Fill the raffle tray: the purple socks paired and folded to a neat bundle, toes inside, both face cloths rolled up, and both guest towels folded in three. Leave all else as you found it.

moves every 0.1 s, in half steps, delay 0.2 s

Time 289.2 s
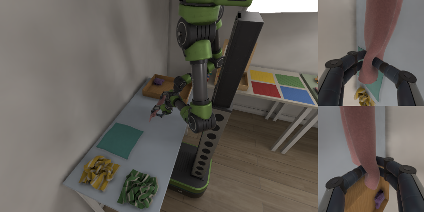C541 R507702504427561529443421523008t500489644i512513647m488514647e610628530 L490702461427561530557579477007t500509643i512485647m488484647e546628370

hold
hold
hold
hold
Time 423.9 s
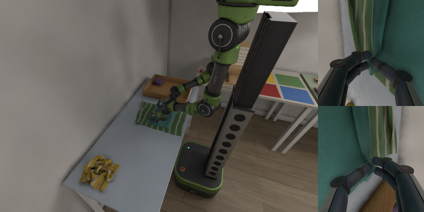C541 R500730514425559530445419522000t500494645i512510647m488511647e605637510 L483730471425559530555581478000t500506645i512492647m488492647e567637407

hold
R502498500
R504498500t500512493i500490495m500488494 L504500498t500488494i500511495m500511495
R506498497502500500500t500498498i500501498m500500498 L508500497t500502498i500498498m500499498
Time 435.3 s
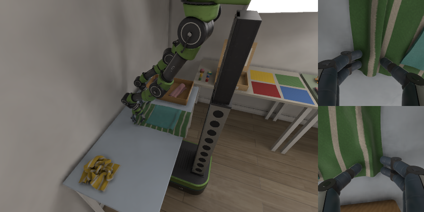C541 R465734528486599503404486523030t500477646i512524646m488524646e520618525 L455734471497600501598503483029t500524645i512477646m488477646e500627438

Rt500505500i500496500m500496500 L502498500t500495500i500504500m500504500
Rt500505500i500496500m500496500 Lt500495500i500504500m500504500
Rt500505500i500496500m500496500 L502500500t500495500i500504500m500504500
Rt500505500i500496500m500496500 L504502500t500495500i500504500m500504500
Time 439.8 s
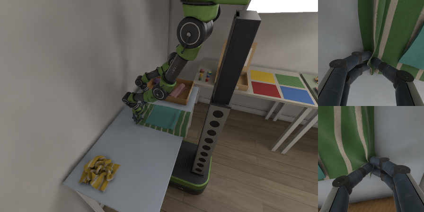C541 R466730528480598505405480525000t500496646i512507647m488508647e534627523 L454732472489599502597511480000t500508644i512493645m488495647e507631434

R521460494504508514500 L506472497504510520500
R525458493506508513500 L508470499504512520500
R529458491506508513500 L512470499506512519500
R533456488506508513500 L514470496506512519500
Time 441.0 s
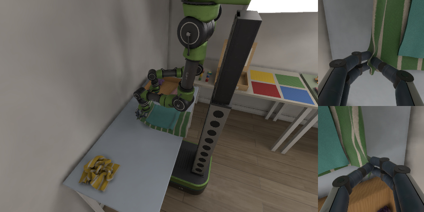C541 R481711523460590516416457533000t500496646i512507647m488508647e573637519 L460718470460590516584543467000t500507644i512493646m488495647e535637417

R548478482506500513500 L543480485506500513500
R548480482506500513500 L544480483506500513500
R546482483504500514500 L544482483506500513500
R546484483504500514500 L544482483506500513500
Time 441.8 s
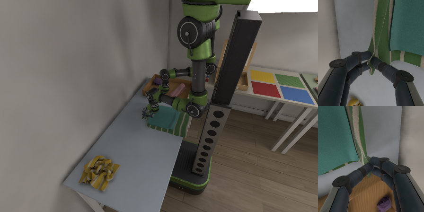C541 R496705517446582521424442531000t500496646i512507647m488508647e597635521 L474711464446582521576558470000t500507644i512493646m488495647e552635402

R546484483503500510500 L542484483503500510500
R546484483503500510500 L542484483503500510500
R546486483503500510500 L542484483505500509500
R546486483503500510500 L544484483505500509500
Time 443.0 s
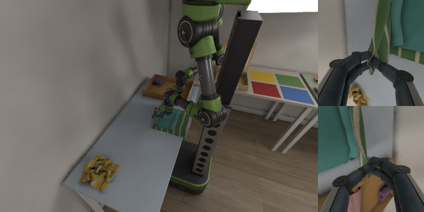C541 R517698509435571526434430527000t500496646i512507647m488508647e615627541 L493704457435571526566570473000t500507644i512493646m488495647e560625376

hold
hold
hold
hold
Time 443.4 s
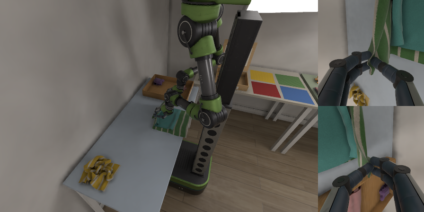C541 R517698509435571526434430527000t500496646i512507647m488508647e615627541 L493704456434571526566571474000t500507644i512493646m488495647e560625376

L500502500
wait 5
R506498497500500502500 L506496499
R511494495 L512492497500498502500
R519490492502500504500 L519488492500498504500
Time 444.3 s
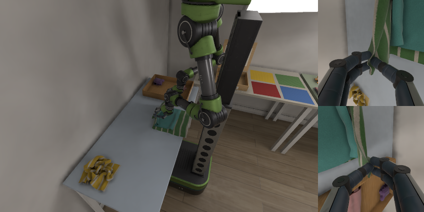C541 R517698509435571526434430527000t500496646i512507647m488508647e615626541 L493704456434571526566571474000t500507644i512493646m488495647e560625376

R523486489503500506500 L525484489503500506500
R527484489503500508500 L527482489503500508500
R529482489503500508500 L529480489503500508500
R529482487503498508500 L529480489503500508500
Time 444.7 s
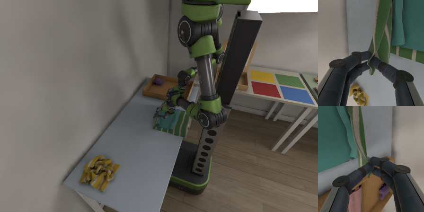C541 R521696507433569527436428526000t500496646i512507647m488508647e614625547 L497702455433569526564572474000t500507644i512493646m488495647e556623370

R529482489503498508500 L529482489503500508500
R523486489 L523484491503500506500
R517488494500500504500 L517486494502500504500
R512494497 L511492495
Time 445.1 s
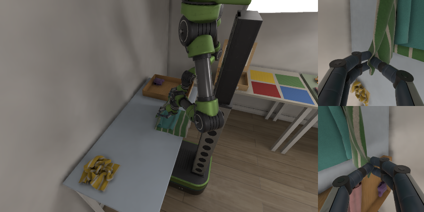C541 R525693505429565527439424524000t500496646i512507647m488508647e610623556 L502698453430566527561575476000t500507644i512493646m488495647e547620363

R506496499500500502500
hold
hold
hold
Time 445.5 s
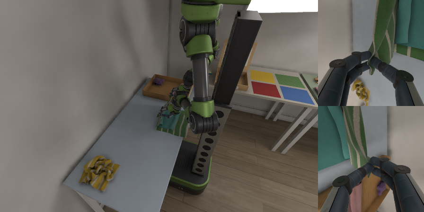C541 R527692504429564528440423524000t500496646i512507647m488508647e609622559 L503697453429565528560576476000t500507644i512493646m488495647e544619361

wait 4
R494504501 L490508503
R486508504500500498500 L481518508500500498500
R477516509500500496500 L469532514498500496500
R471520511499502494500 L462540516497500494500
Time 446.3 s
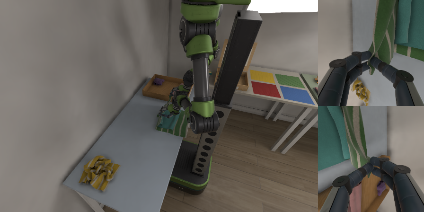C541 R526692505429564528440423524000t500496646i512507647m488508647e609623557 L502698453429565528560576476000t500507644i512493646m488495647e547620362

R469524512497502492500 L458544517497500494500
R471526511497500492500 L457546515497500494500
R475528509497500492500 L463544514497502494500
R483530506499500492500 L471542511497502494500
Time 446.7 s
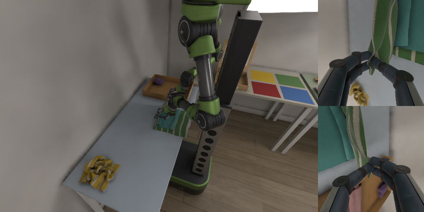C541 R521696506431568527437426525000t500496646i512507647m488508647e613625548 L495706456431567527563574475000t500507644i512493646m488495647e557624373

R488532503499500494500 L481538508497500494500
R496536502 L486536504
R502538500 L492534501500500496500
R508540497 L496532500
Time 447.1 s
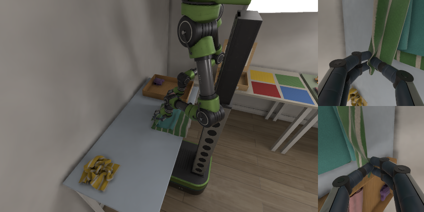C541 R519702507434570527435429526000t500496646i512507647m488508647e613627543 L491713458433570526565572474000t500507644i512493646m488495647e558627380

R512542497 L498530500
R514544496 L500528502500500500500
R513542494 L500526500
R515538494 L500524500500500502500
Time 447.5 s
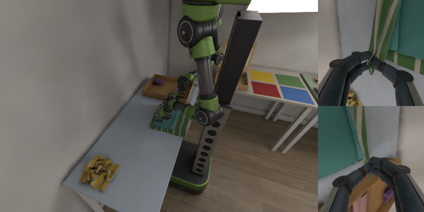C541 R520709507434570527435429525000t500496646i512507647m488508647e611627543 L491718458434571526566571474000t500507644i512493646m488495647e558629383

R517536494 L504522498500500502500
R519534494500500502500 L508520497502500504500
R521532492500500504500 L513518494
R523530491500500504500 L515516492502500504500
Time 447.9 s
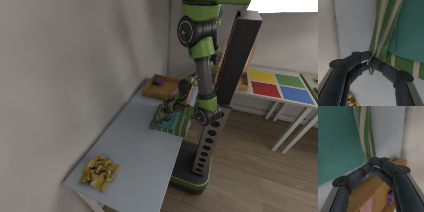C541 R523715506434570527435428525000t500496646i512507647m488508647e609628545 L491722458433570526565572474000t500507644i512493646m488495647e557629383

R525528489500500504500 L519516492500500504500
R525526489500500504500 L521514490500500504500
R523522491 L521510492500500504500
R517516494500500502500 L517508492
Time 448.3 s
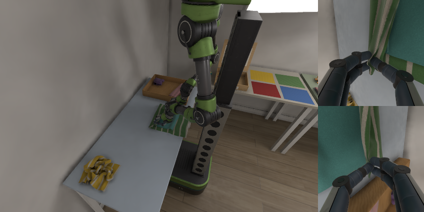C541 R527720504432568528437427525000t500496646i512507647m488508647e604628549 L494725457432568527563573475000t500507644i512493646m488495647e554629381

R512510497
hold
L502500500
hold
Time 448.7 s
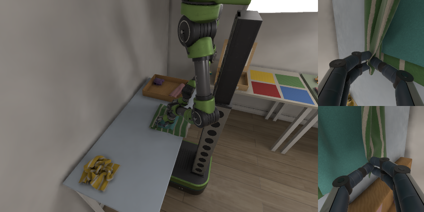C541 R529723503431567528438426525000t500496646i512507647m488508647e602628551 L496726456431567527562574475000t500507644i512493646m488495647e553628379

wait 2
R494488503 L494494503
R487476506 L489486505
R473462509500500498500 L479480508500500498500
R461452514500500496500 L471476511500500496500
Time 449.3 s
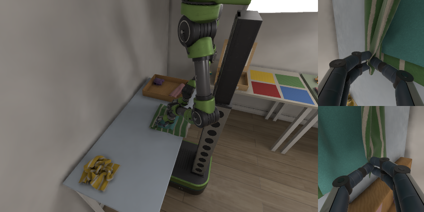C541 R528721504431567528437426525000t500496646i512507647m488508647e603628551 L495725456431567527562574475000t500507644i512493646m488495647e553628379

R454450517 L463474514500500496500
R448454520500498496500 L461476514500500496500
R444462520 L457482515498500496500
R440470523498500496500 L455488515497500494500
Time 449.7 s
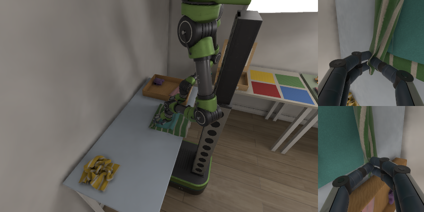C541 R521713506433569527436428525000t500496646i512507647m488508647e610628544 L490721458433569527564573475000t500507644i512493646m488495647e557629384

R436480525497500494500 L452494518497500494500
R431486528497500494500 L450500520497500492500
R425490529497500492500 L446504522497500492500
R421492531497500492500 L444508522497500492500
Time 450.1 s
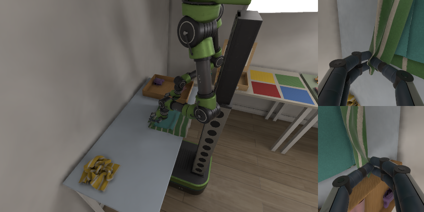C541 R510709510435572525433430526000t500496646i512507647m488508647e610630533 L482720461435571526566570474000t500507644i512493646m488495647e557632391

R417494534497502492500 L444508520497500492500
R417496534497502492500 L444506520495500493500
R417498532499500492500 L448502520495500491500
R419504531497500490500 L452498520495500489500
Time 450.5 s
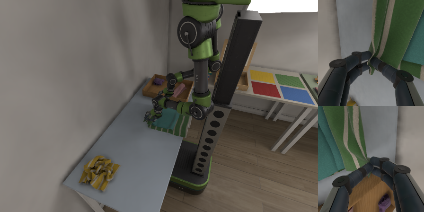C541 R497708516439575524430434528000t500496646i512507647m488508647e601634524 L473721465439575525570566472000t500507644i512493646m488495647e552635401

R421514531497500488500 L458494517495498489500
R423522531497500488500 L461492514495498489500
R425532529496500486500 L463490514495500489500
R429538528494500487500 L465490514494500487500
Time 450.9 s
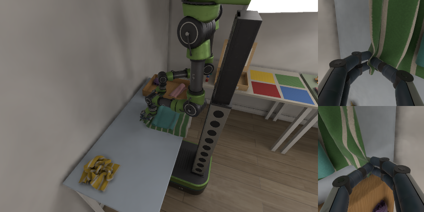C541 R483711521443579522426439529000t500496646i512507647m488508647e585637519 L465721468444580522574561471000t500507644i512493646m488495647e545637408

R434540526494502487500 L465494514494500485500
R442540523494502485500 L465500514494500485500
R448540520494500483500 L463512514494500483500
R452542520494500481500 L465520514494500483500
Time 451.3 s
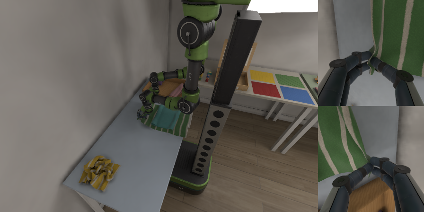C541 R471718526450584520421446531000t500496646i512507647m488508647e568637519 L459720470451585520579553469000t500507644i512493646m488495647e538637415

R462542516492500481500 L471526511492500481500
R473540511492500481500 L479530508492500481500
R487538506492500481500 L489532505492500481500
R494534503494500481500 L494530503494500481500
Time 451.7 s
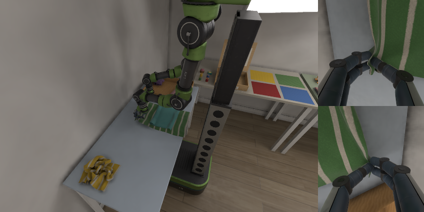C541 R464726529460590516416457533000t500497646i512507647m488508647e551634521 L453725473460590516584543467000t500507644i512493646m488495647e527637423

R500526500494500483500 L500524500494500483500
R500518500494500487500 L502518500494500487500
hold
R502502500
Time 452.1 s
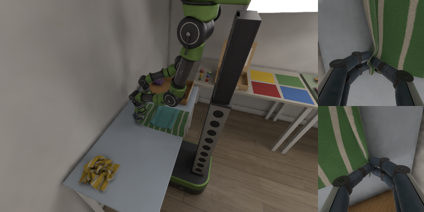C541 R463731529470594512412467534000t500497646i512507647m488508647e540630522 L453729473470594512588533465000t500507644i512493646m488495647e519635428

hold
hold
hold
hold
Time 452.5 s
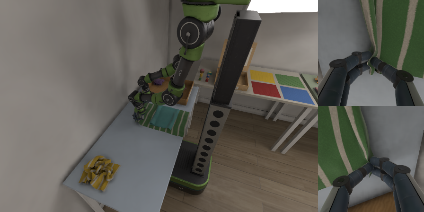C541 R463732529471595512412469535000t500497646i512507647m488508647e538629522 L453730473471595512588531465000t500507644i512493646m488495647e518635428

Rt500514492i500488494m500488494 Lt500489495i500508497m500511495
Rt500499497i500501497m500500497 L502500498t500501498i500497499m500498498
Rt500485500i500513499m500513499 Lt500515501i500485501m500484500
Rt500479501i500515500m500518500 Lt500520502i500481501m500480500
R502498502t500478501i500517501m500517501 Lt500518502m500482501
Rt500488500m500509500 L502496500t500509500
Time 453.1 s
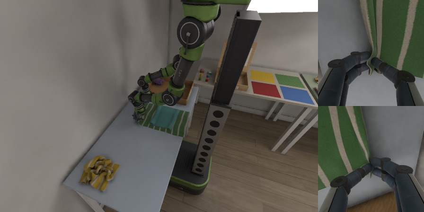C541 R463732529471595512412469535007t500489645i512513646m488514646e538629522 L453730473471595512588531465011t500515644i512485646m488487646e518635428

R502496502 Lt500503500i500497500m500496500
R502492500i500502500 L504494500
R506482497500500504500 L506484499502500504500
R510470497503502506500 L508472499503500506500
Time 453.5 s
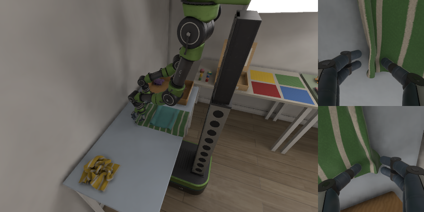C541 R463731529471595512412469535036t500473645i512526647m488526646e538629522 L453730473471595512588531465036t500528645i512474647m488474647e519635428

R515458494503500508500 L510460499503500508500
R517450494503500508500 L512454501503500508500
R523450491503500508500 L518456502503500508500
R531456488 L523460503
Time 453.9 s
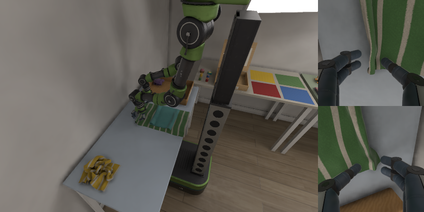C541 R464726529468594513413466535036t500473645i512526647m488526646e547632521 L454725473468594513587534465036t500528646i512474647m488474647e524636425

R546462483 L533466504
R562466477 L547468507
R583468468 L562470511
R596470463 L572472514
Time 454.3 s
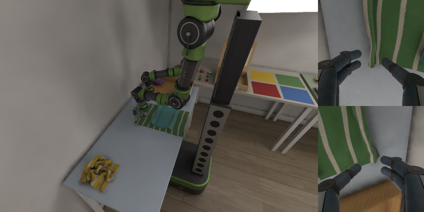C541 R470719527466593514414463534036t500473645i512526647m488526646e559636520 L458719473465593514586537466036t500528646i512474647m488474647e530637421

R595476465 L570478512
R577482471 L559482509
R548490482 L537490506
hold
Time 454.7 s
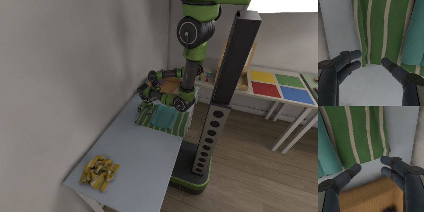C541 R485714521465593514414463534036t500473645i512526647m488526646e575637519 L469714475465593514586537466036t500528646i512474647m488474647e536637416

hold
hold
hold
hold
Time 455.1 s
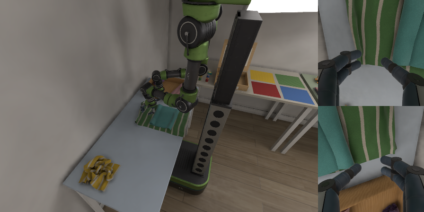C541 R489713519466593514414463534036t500473645i512526647m488526646e578637519 L472713476465593514586537466036t500528646i512474647m488474647e537637415

hold
R504498500
R504498498 L504498500
hold
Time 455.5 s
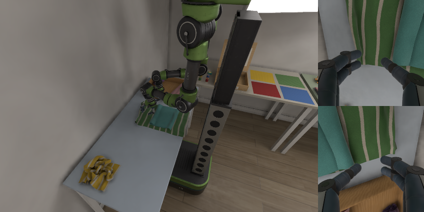C541 R489713519466593514414463534036t500473645i512526647m488526646e578637519 L473713476466593514586537466036t500528646i512474647m488474647e537637415

hold
R502500500
L502498498
hold
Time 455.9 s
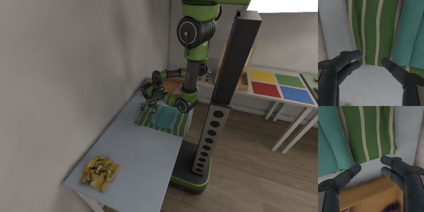C541 R490713519466593514414463534036t500473645i512526647m488526646e578637519 L473713476466593514586537466036t500528646i512474647m488474647e537637415

hold
R508506497500500496500t500499500i500501500m500501500 L510506497498500496500t500501500i500499500m500499500
R515512494497500492500 L519512494497500492500
R525522489494500487500t500499500 L531522488494500487500i500499500
R531528486492500483500 L539528486492500483500
R531532486492500479500 L539534486492500479500
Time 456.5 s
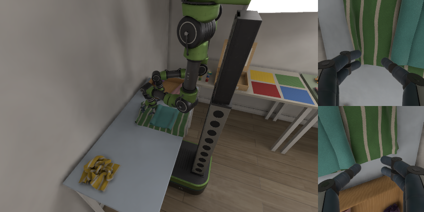C541 R491715519468594513413466535038t500472645i512527647m488527646e578637519 L475715475468594513587534465038t500528646i512473647m488473647e537637415

R529534489491500477500 L535534486491500477500
R523534491489500475500 L527534489491500475500
R517534494489500473500 L519534492489500473500
R512534497489500471500 L513534494489500471500
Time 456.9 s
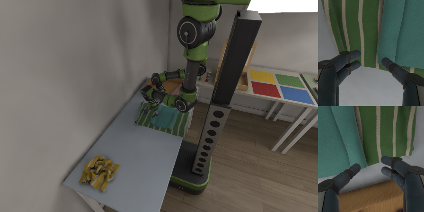C541 R496720516480598508409478536038t500472645i512527647m488527646e573637519 L481720473480598508591522464038t500529646i512473647m488473647e535637418

R508534497488500469500 L508534497488500469500
R504532498491500473500 L506532499489500473500
R502528498492500481500 L504528500492500481500
R502526500495500489500 L502524500495500489500
